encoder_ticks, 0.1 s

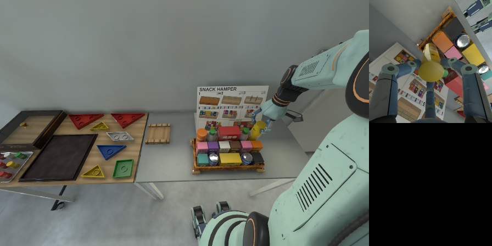R joints 32 10 108 6 55 -134, 362 -222 1013, 0 1 -100, -15 99 1, 44, tips 0 -30 146, 28 15 146, -25 14 146. Torso joints 248. Base. Camera 49 200 1490, 62 -9 -78, -14 -99 0
2408,2163,3275,2118,2673,527,44,0,-30,146,28,15,146,-25,14,146,248,0,0,2048

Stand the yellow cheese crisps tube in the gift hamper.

2407,2170,3278,2119,2661,528,29,0,-18,142,11,5,139,-10,7,140,248,0,0,2048
